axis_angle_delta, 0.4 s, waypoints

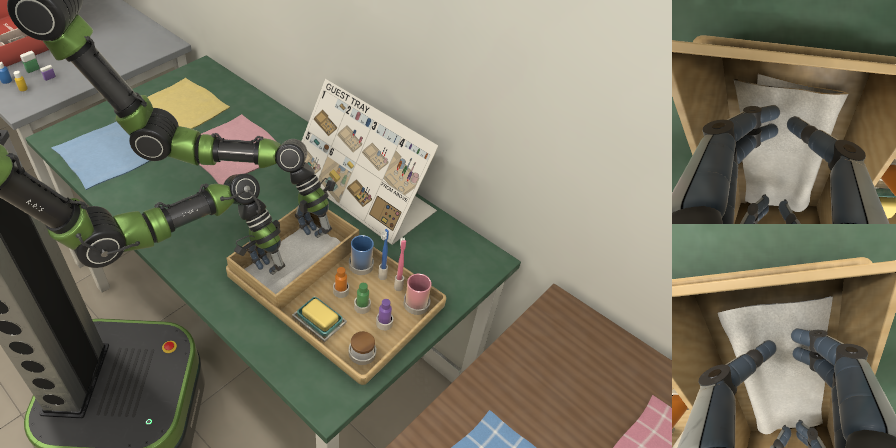R 537 29 46, -1 0 -100, -76 65 0, 16, tips 0 -17 144, 12 16 146, -12 17 146. L 646 158 46, 1 -1 -100, 77 -64 1, 8, tips 0 12 143, 12 -13 145, -12 -13 145. Base. Camera 764 -1028 1312, -3 69 -72, 100 5 0

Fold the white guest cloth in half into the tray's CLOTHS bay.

right position: 0.0 0.0 -1.1; rotation: 0.60 -0.78 -0.17 0.1; gripper: 2.0; thumb: 0.0 -0.2 0.1; index: 0.0 0.1 0.0; middle: 0.0 0.2 0.0
left position: 0.0 0.0 -1.2; rotation: 0.04 -0.97 -0.26 0.1; gripper: 2.0; thumb: 0.0 0.7 0.3; index: 0.0 -0.6 0.2; middle: 0.0 -0.5 0.2
base: 0.0 0.0 0.0
